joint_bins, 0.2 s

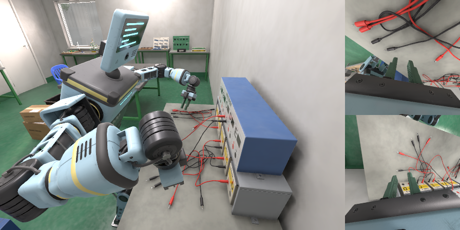R joints 134 73 -83 91 113 -103 2, 475 -429 1066, 3 34 -94, -38 88 30, 28. L joints 117 64 -96 94 121 -88 -103, 452 326 886, -33 -42 -84, 77 -63 2, 28. Torso joints 379. Base. Camera 529 -728 1444, -13 85 -51, 99 14 -3

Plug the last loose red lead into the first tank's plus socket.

128 128 128 128 128 128 128 64 131 130 125 132 117 103 80 64 128 128 128 128
